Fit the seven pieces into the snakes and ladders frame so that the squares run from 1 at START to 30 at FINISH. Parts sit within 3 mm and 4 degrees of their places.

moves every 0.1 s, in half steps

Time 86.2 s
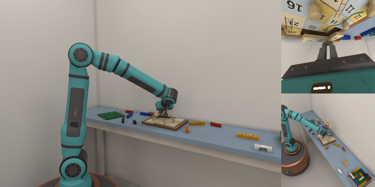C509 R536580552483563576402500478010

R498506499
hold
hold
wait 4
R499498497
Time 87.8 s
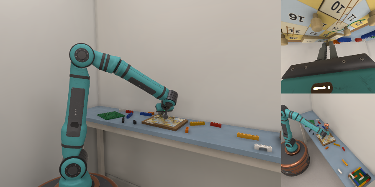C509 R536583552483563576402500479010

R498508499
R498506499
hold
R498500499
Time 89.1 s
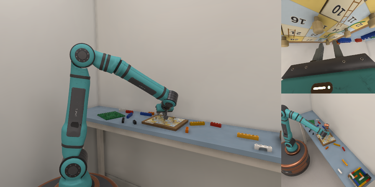C509 R536582551483563576402500478030

R504434471
R508412459
R509396453
R508400455
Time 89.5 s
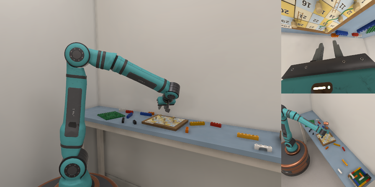C509 R538568544483563576402500479030

R505418464
R503448477
hold
hold
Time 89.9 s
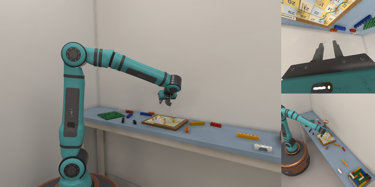C509 R539559541483563576402500478030

R496496498
hold
hold
R498498499
hold
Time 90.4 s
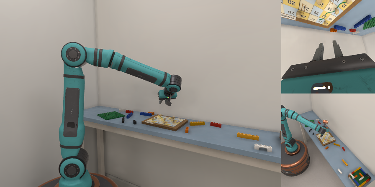C509 R539559540483563576402500478030

hold
hold
hold
hold
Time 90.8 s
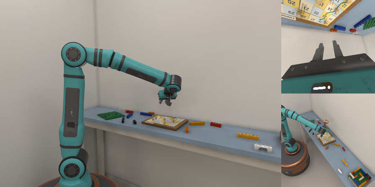C509 R539559540483563576402500478030

done
